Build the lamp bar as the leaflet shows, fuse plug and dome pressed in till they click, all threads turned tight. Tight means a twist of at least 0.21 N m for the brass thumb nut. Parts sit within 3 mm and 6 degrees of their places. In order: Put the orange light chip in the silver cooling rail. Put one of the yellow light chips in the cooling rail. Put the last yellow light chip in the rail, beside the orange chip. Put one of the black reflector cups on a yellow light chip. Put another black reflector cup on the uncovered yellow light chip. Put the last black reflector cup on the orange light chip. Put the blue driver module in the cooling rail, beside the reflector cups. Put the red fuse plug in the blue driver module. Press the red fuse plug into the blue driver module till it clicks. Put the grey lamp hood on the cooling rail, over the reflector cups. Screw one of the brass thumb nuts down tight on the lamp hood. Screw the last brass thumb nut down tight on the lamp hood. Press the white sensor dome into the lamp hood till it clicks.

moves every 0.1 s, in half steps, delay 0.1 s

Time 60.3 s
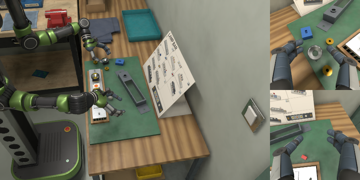C548 R485732429581558510512500401066t500458646i512540647m488541647e357702419 L455749544574561472453516413064t500541646i512460647m488460647e353704525

hold
hold
hold
L497506500500498500500
L494516499
L494528499
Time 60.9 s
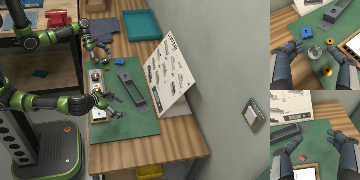C548 R486732429581557509511500401066t500458646i512540647m488541647e357702419 L455750544574561472454516413064t500541646i512460647m488460647e352704525

L494536499500498500500
L497532500
L497522500
hold
hold
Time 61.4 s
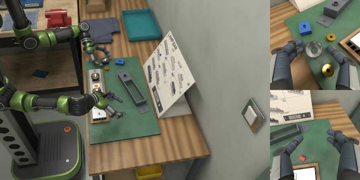C548 R486732429581557509511500401066t500458646i512540647m488541647e357702419 L455756544574561473455515412064t500541646i512460647m488460647e352704525

hold
Lt500496500i500504500m500504500
Lt500488500i500512500m500512500
Lt500488500i500512500m500512500
Lt500498500i500501500m500501500
Lt500495499i500504499m500504499
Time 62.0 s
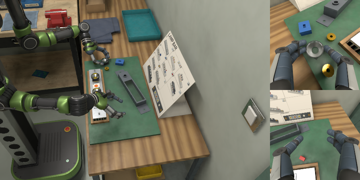C548 R486732429581557509511500401066t500458646i512540647m488541647e357702419 L455756544574561473455515412045t500532646i512470647m488469647e352704525

Lt500491497i500506498m500507498
Lt500488497i500510498m500510498
Lm500510498
Lm500512498
Li500503500m500514498
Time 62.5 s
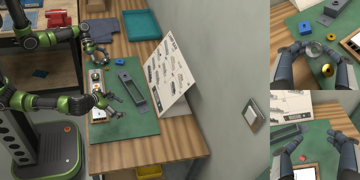C548 R486732429581557509511500401066t500458646i512540647m488541647e357702419 L455756544574561473455515412038t500528644i512478645m488468647e352704525

hold
Lt500491499m500514497
hold
L500492500
L500482500
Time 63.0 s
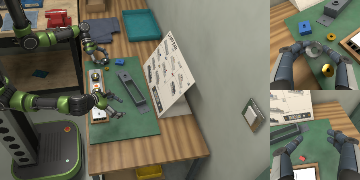C548 R486732429581557509511500401066t500458646i512540647m488541647e357702419 L455756544574561473455515412036t500528645i512480645m488468647e352704525

L498458497
L496432488
L494410465500504500500
L491400433500510500500
L486410399500516500500
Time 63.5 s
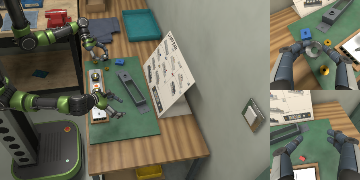C548 R486732429581557509511500401066t500458646i512540647m488541647e357702419 L454743539573562472453515413036t500528645i512480645m488468647e350704523

L483432371500520500500
L481458355499522498500
L480478346499524498500
L480492344499524498500
L479498342499524498500
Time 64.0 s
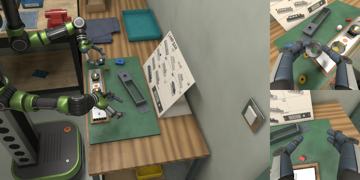C548 R486732429581557509511500401066t500458646i512540647m488541647e357702419 L451734511569562462441516421036t500528645i512480645m488468647e341703521

L481508348499524498500
L481522358497524500500
L484536386498520501500
L488544422
L494540458
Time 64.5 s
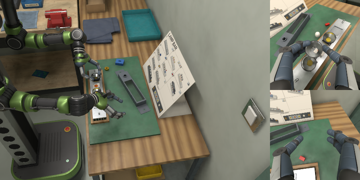C548 R486732429581557509511500401066t500458646i512540647m488541647e357702419 L448738484562562452431516430036t500528645i512480645m488468647e339703525

L497528482
L498516494499502498500
hold
hold
hold
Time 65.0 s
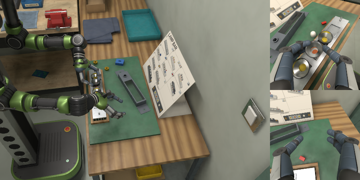C548 R486732429581557509511500401066t500458646i512540647m488541647e357702419 L447742482562561451430516430036t500528645i512480645m488468647e339703526

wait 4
L497500500502498499500
L494502499506494498500
L494506499506492498500
L494508499
L496510501
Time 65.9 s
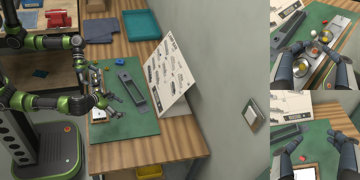C548 R486732429581557509511500401066t500458646i512540647m488541647e357702419 L447743482564562455432518429036t500528645i512480645m488468647e337702526

L498510501502498499500
L498512501
L497512500
L497510500
hold
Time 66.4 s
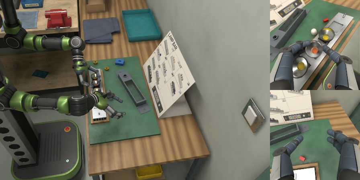C548 R486732429581557509511500401066t500458646i512540647m488541647e357702419 L447745482565562456433519428036t500528645i512480645m488468647e337702526

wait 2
Lt500494499m500511498
L498498501t500498500m500504500
L498496501t500501500i500499500m500499500
Lt500502500i500498500m500498500
L498494501t500503500i500496500m500497500
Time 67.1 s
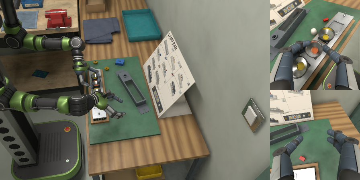C548 R486732429581557509511500401066t500458646i512540647m488541647e357702419 L447745482565562456433519428040t500529646i512479645m488466648e337702526

Lt500504500i500495500m500496500
Lt500511500i500483501m500489499
Li500484501m500493499
Lt500508500i500487501m500497499
hold
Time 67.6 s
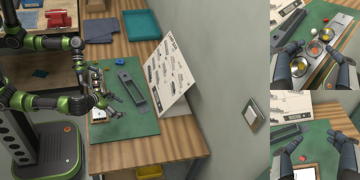C548 R486732429581557509511500401066t500458646i512540647m488541647e357702419 L447745482565562456433519428063t500540646i512462646m488458647e337702526

hold
Li500498500
L499494498t500499500i500501500
L499484498t500496500i500504500m500503500
L505468514500498500500t500497500i500503500
L518454539499492498500t500497500
L536452573499484498500t500493499i500505500m500506500
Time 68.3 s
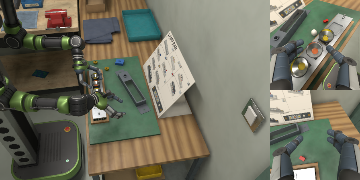C548 R486732429581557509511500401066t500458646i512540647m488541647e357702419 L447742483565562456433519428060t500539646i512463646m488461646e337702526

L552466603498476497500t500498500i500501500m500501500
L564482626498472497500t500494499i500505500m500505500
L570494637498468497500t500502500i500499500m500501500
L572496640498468497500m500500501
L572498640498468497500m500499500
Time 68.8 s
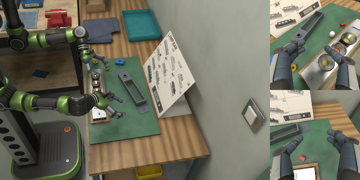C548 R486732429581557509511500401066t500458646i512540647m488541647e357702419 L459737505572560466447518417052t500535645i512466646m488465647e345703523

L572500640499468496500
L571506641499466496500
L565522631500468497500
L556548615500472497500
L542564585500480497500
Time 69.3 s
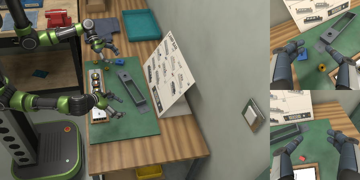C548 R486732429581557509511500401066t500458646i512540647m488541647e357702419 L474739533579558482466518408056t500537645i512464646m488464647e357704527

L525568551
L510552525502494499500
L502532506
L498514501
L497506500500498500500
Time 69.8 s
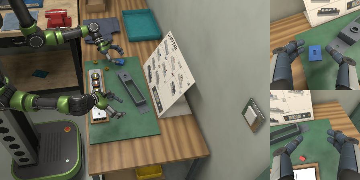C548 R486732429581557509511500401066t500458646i512540647m488541647e357702419 L479749543581557488473518406056t500537645i512464646m488464647e361703529

hold
hold
hold
L499506498
L499516498
L499530498
